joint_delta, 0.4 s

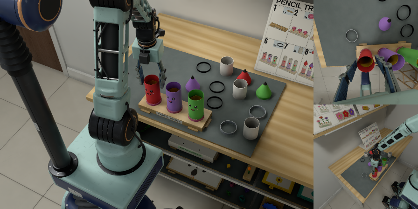R joints -9 15 8 127 -3 37 7, 383 105 135, 0 1 -100, 21 -98 -1, 67. Torso joints 339. Base. Camera -486 -511 1189, 55 38 -74, 50 -86 -8

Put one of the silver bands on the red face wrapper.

R503476504488506536491500
